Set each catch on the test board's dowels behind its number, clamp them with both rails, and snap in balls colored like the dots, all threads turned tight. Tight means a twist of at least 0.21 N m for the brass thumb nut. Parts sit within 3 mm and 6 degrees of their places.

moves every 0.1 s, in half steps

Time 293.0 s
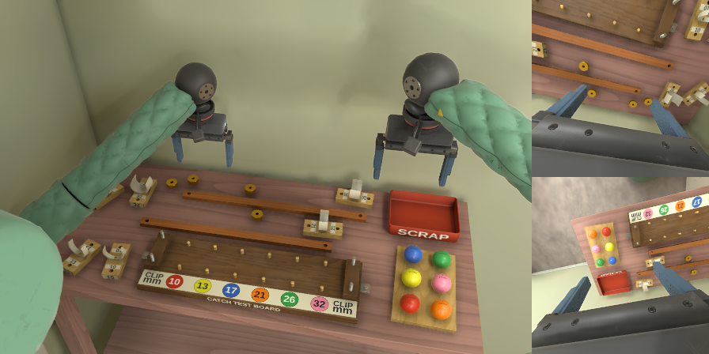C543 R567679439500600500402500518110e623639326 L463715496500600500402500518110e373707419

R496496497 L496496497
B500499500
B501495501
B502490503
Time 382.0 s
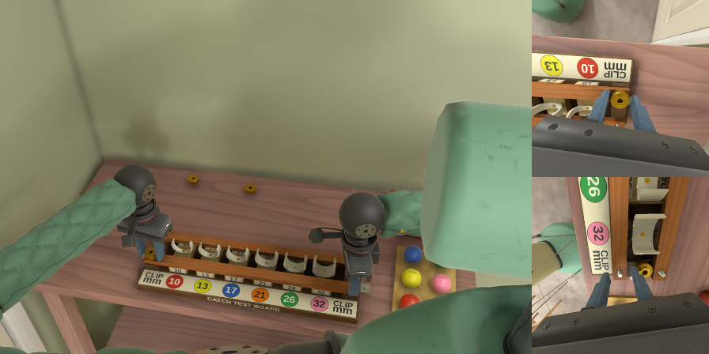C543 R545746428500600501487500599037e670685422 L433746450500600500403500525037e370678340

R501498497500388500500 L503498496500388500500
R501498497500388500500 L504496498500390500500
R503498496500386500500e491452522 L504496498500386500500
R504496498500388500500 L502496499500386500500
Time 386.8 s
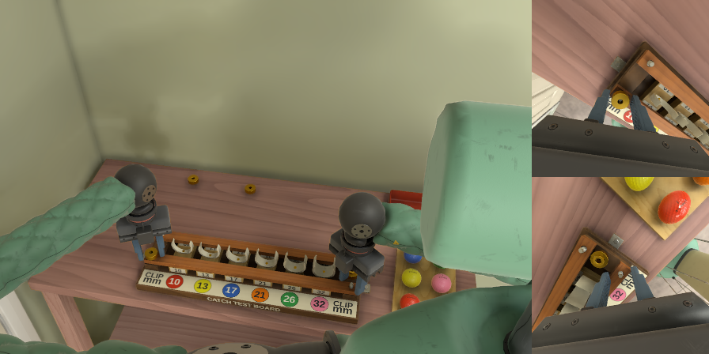C543 R545746428500600500569500428037e665719402 L433746450500600500594500533037e368670343

R501498497500390500500 L503496496500388500500
R501498497500388500500 L504494498501388502500
R504498498500388500500 L504498498500388500500
R502496499500388500500 L502498499500386500500
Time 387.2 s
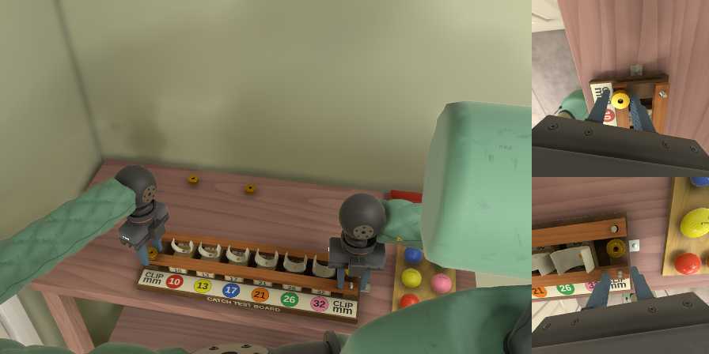C543 R545746428500600501600500492037e669707410 L433746450500600500549500587037e369673342

R502496499498386501500 L501496497500386500500
R502496499498388501500 L503496496500388500500
R503496496500386500500 L502496499500386500500e509516509
R503498496500386500500 L502498499498386501500
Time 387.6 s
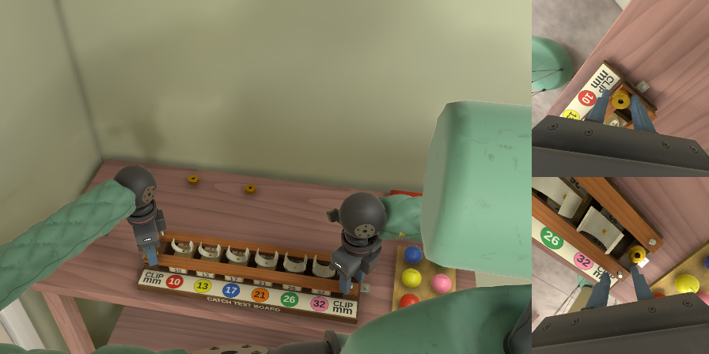C543 R545746428500600500566500575037e670696417 L433746450501600500458500591037e369675341

R502498499500386500500 L502494499500386500500
R502498499500386500500 L503496496500386500500
R501496497500386500500 L501498497500386500500
R501496497500388500500 L502496499500386500500
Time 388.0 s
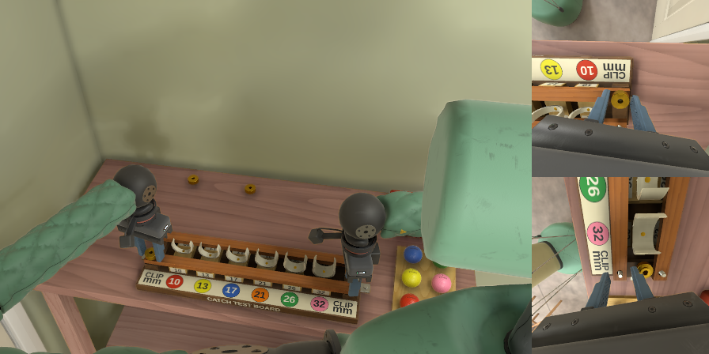C543 R545746428500600500487500599037e670685422 L433746450500600500404500529037e370679340

R502496499500388500500 L504496498500388500500
R502496499500386500500e492450524 L504496498500386500500e509520509
R503498496500388500500 L501498497498388501500
R504498498500388500500 L501496497500388500500
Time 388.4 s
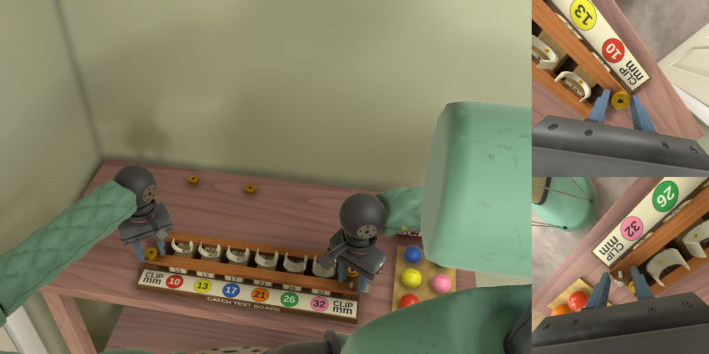C543 R545746428500600501425500566037e670675427 L433746450500600500409500458037e371682340

R502496499500386500500 L503496496500388500500
R502496499500386500500 L501496497500386500500
R501498497499388498500 L502496499500388500500
R501498497499388498500 L502498499500386500500e514528506
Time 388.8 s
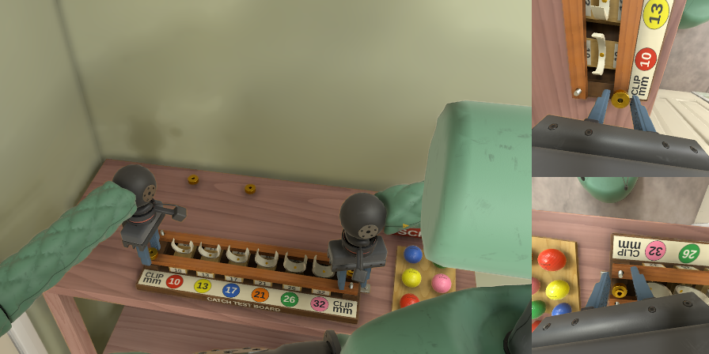C543 R545746428500600501403500478037e668666430 L433746450501600500480500402037e373686338

R502496499500386500500 L502496499500386500500
R504496498500394500482 L501496497499394503482
R503496496500434500500 L503496496501436502500
R501498497500488500500 L504498498500488500500
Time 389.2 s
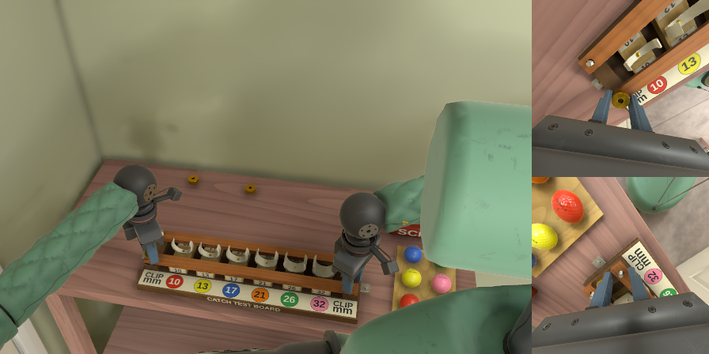C543 R545746428500600500440500420019e667659432 L433746450500600500547500412029e374690337

R501498497500544500500e497512499 L502496499500544500500
R501498497500586500500 L502498499500586500500
R502498499500606500500 L502498499500608500500
R504500498501610502500 L502496499500610500500
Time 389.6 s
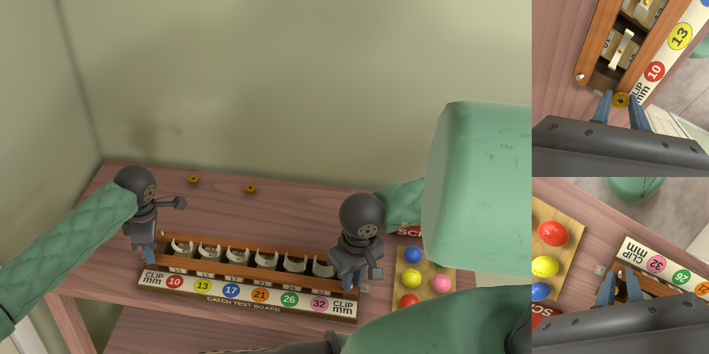C543 R545746428500600500413500451019e668663431 L433746450500600500509500400029e373687338

R504498498501614502500 L502496499500614500500
R501498497500612500500 L502496499500614500500e496482515
R502498499500612500500 L501496497500614500500
R502498499501612502500 L501496497500612500500
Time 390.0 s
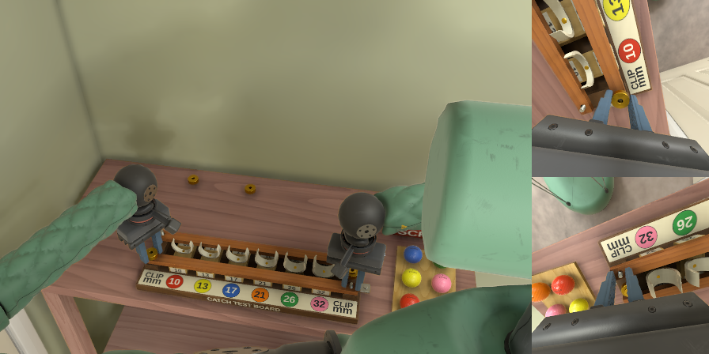C543 R545746428500600500409500541019e669673427 L433746450500600500424500435029e372683339

R504498498501614502500 L501496497500612500500
R503498496500614500500e499542485 L501496497500614500500
R501498497500612500500 L501496497500614500500
R499496498501612502500 L501496497500614500500
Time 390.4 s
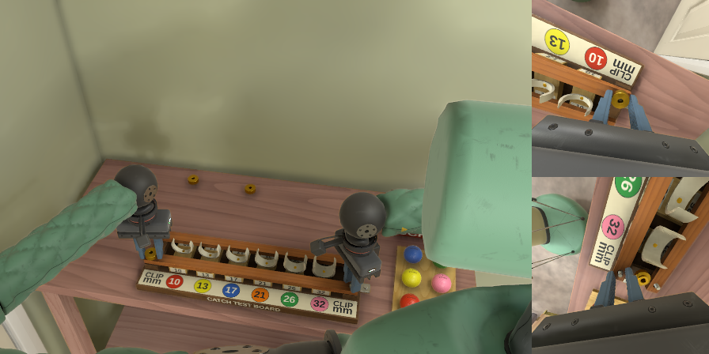C543 R545746428500600500470500595019e670682423 L433746450500600500401500513029e370679340

R501498497500612500500 L501496497500612500500
R503498496500612500500 L501496497499612498500
R501498497500612500500 L501496497499612498500e501488515
R504498498500612500500 L501496497500612500500
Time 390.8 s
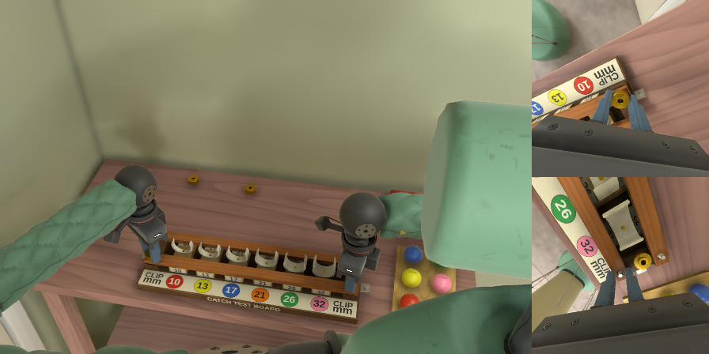C543 R545746428500600500550500587019e670693418 L433746450500600500442500582029e370676341

R502498499501614502500 L501496497500614500500
R502500499501612502500 L501496497500612500500
R501498497500612500500 L501496497500612500500
R503498496499614498500 L501496497500614500500
